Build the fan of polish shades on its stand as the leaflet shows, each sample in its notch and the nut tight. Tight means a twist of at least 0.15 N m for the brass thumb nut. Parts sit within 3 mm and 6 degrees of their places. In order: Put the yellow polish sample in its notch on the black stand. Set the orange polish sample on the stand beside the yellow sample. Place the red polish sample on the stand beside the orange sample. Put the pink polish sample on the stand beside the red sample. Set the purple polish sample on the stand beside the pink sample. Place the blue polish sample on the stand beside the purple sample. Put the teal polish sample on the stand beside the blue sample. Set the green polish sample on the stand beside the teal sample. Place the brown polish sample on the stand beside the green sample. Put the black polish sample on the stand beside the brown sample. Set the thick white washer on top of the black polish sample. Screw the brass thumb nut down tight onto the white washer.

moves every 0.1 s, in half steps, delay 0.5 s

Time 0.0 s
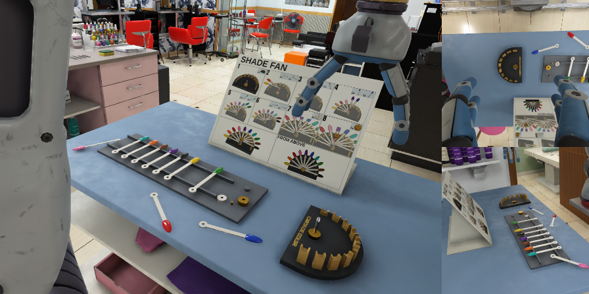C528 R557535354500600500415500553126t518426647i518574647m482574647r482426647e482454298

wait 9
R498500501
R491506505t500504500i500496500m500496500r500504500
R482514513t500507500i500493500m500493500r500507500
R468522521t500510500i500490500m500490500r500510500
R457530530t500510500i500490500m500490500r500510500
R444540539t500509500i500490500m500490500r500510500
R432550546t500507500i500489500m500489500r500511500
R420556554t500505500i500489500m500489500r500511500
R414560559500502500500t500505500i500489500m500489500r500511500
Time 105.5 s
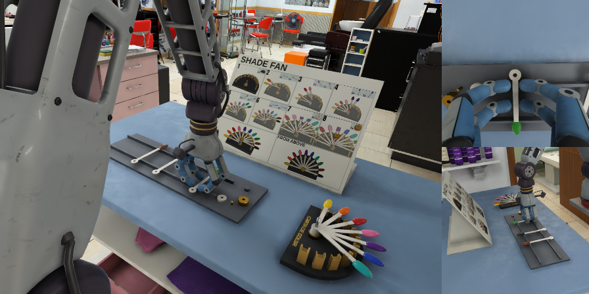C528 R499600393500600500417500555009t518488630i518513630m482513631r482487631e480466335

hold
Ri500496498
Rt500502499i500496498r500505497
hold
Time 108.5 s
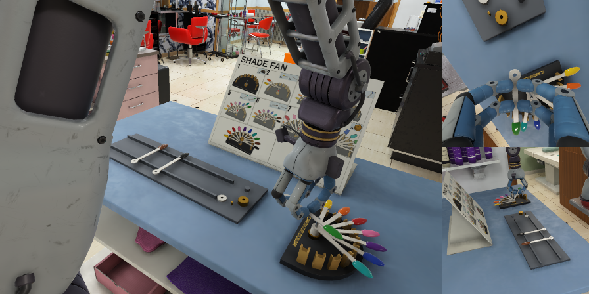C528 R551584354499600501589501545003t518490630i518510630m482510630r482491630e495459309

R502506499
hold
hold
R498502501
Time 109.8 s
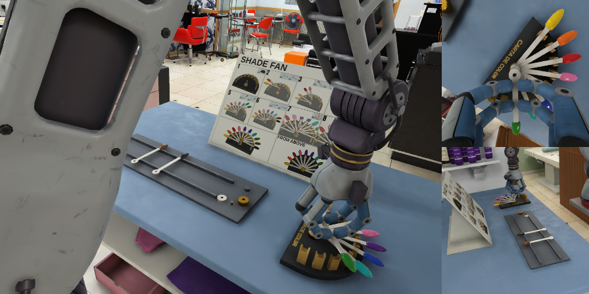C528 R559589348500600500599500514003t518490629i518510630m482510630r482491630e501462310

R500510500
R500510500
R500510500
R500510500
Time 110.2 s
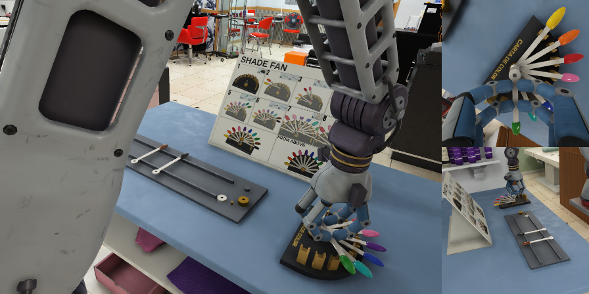C528 R559590348500600500599500514003t518490630i518510630m482510630r482490630e502462310

R500510500
R500510500
R500508500
R500506500
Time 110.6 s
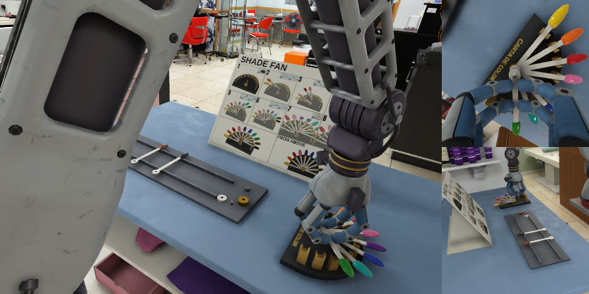C528 R559592348500600500599500514003t518490630i518510630m482510630r482490630e503463311

hold
hold
R500500500
hold
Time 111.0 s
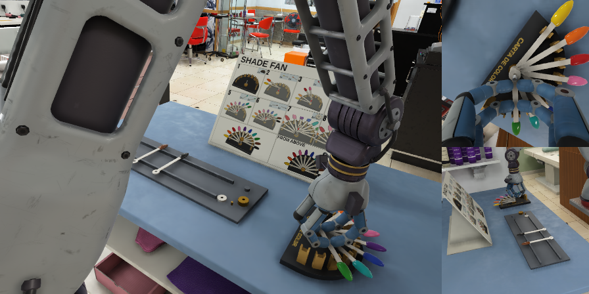C528 R559594348500600500599500514003t518490630i518510630m482510630r482490630e504463312

hold
Rt500506496i500488492m500489493r500510494
Rt500500499i500499500m500499500r500501500
Rt500499500i500501500m500501500r500499500
Rt500499500
Rt500498500i500502500m500502500r500499500
Rt500498500i500503500m500503500r500498500
Rt500497501i500504500m500504500r500496500
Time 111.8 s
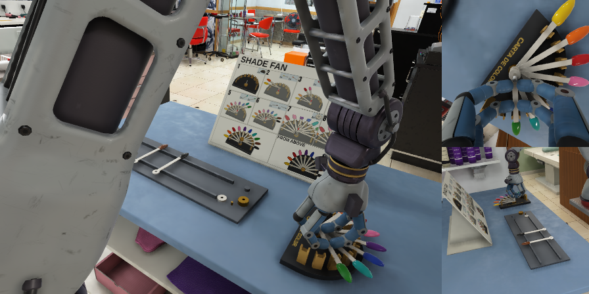C528 R559595348500600500599500514003t518490630i518510630m482510630r482490630e504463312

hold
Rt500498501
hold
R500496500
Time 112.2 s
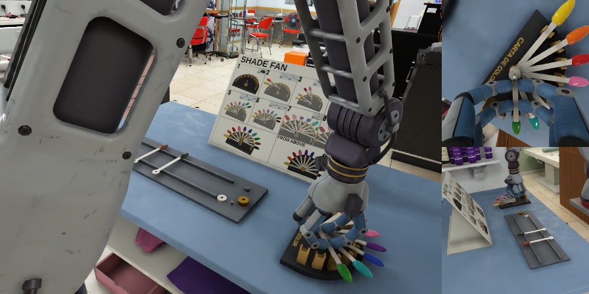C528 R559595348500600500599500514006t518489629i518511630m482511631r482490630e504463312

R500490500
R500478500
R500466500
R495458504500496500500
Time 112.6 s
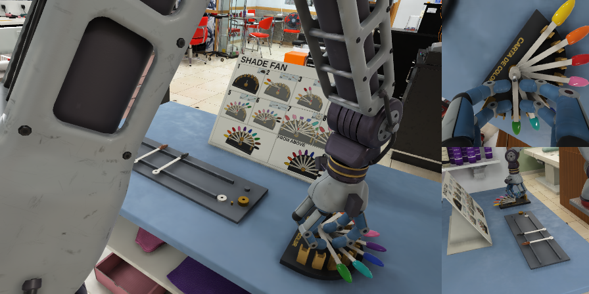C528 R559595348500600500599500514012t518486630i518514630m482514630r482486630e504463312

R483456511500490500500
R464466525500476500500
R441482541500460500500
R421496558498446501500
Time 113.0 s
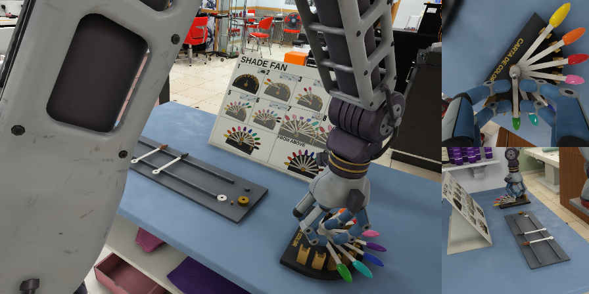C528 R559590348500600500599500514013t518486630i518514630m482514630r482486630e502462310

R406502568500436500500
R397506573501430502500
R395506574501428502500
R397506576500428503500
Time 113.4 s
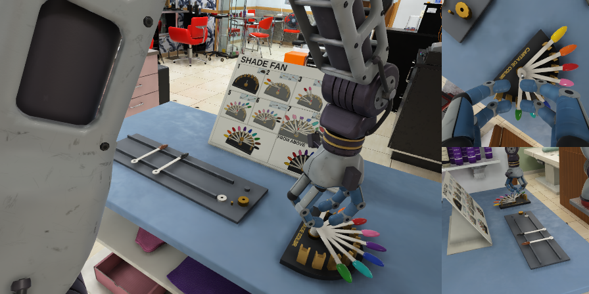C528 R552584353501600500595499531013t518486630i518514630m482514630r482486630e494459309

R397506576500428500500
R397506576501428502500
R394506575501428502500
R397506576501430502500
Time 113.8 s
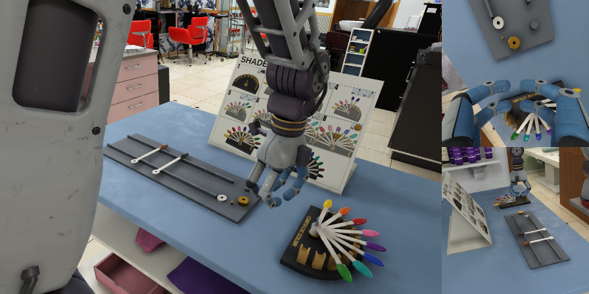C528 R531584368501600500570500572013t518486630i518514630m482514630r482486630e486458313

R397506576501430502500
R397506576501428502500
R395506577500428503500
R397506576500428503500
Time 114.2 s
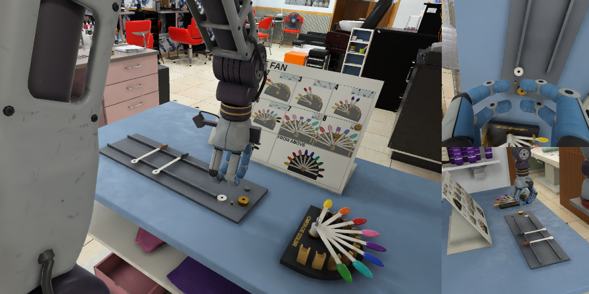C528 R510585383501600500525500597013t518486630i518514630m482514630r482486630e479459320

R397506576501430502500
R401506572501434502500
R410506564501440502500
R425508554501448502500
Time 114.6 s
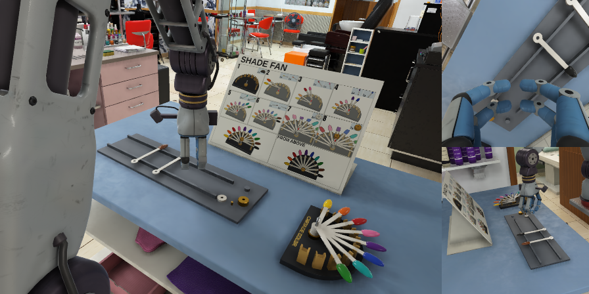C528 R488587399501600500473500596013t518486630i518514630m482514630r482486630e473462329

R438512544501458502500
R457520530500470500500
R477522516500484500500
R492518506
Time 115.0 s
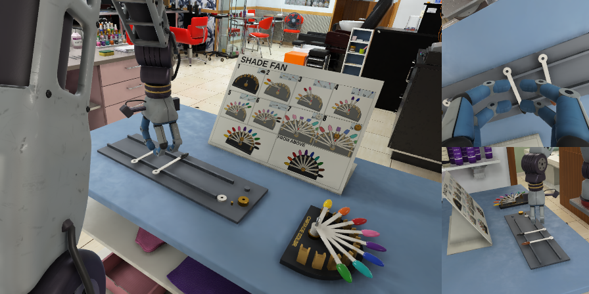C528 R467588414500600500432500573013t518486630i518514630m482514630r482486630e465467339

hold
R500502500
R500500500
hold
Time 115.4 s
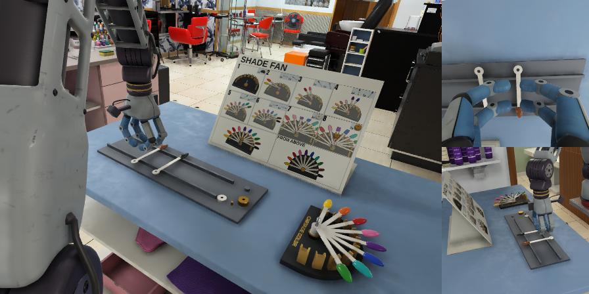C528 R458591421501600500417501555013t518486630i518514630m482514630r482486630e460471346

R500506500
R501514502
R500522503
R500526503
R501526502
R502522499
